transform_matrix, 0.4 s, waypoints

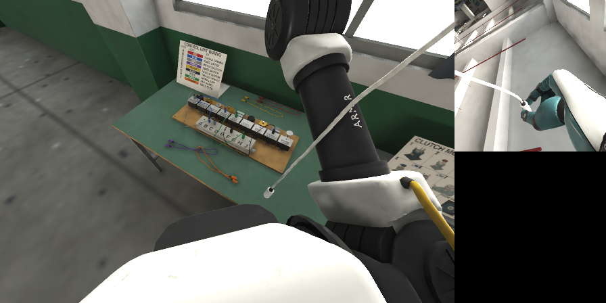R 200 -275 1079, -77 42 48, -39 -90 16, 2, tips 15 35 125, 16 59 126, 7 44 64, -10 43 57, -22 41 52. Base. Head -12 57. Camera 60 -18 781, 52 -11 -84, -21 -98 0
matrix: -0.499 -0.394 -0.771 0.200 0.065 -0.905 0.421 -0.275 -0.864 0.160 0.477 1.079; gripper: 0.002; thumb: 0.015 0.035 0.125; index: 0.016 0.059 0.126; middle: 0.007 0.044 0.064; ring: -0.010 0.043 0.057; little: -0.022 0.041 0.052
base: 0.000 0.000 0.000
head: -0.215 1.002

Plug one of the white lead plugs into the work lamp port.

matrix: -0.689 -0.501 -0.523 0.255 0.187 -0.820 0.540 -0.248 -0.700 0.274 0.659 1.130; gripper: 0.000; thumb: 0.015 0.044 0.122; index: 0.017 0.051 0.123; ring: -0.010 0.043 0.056
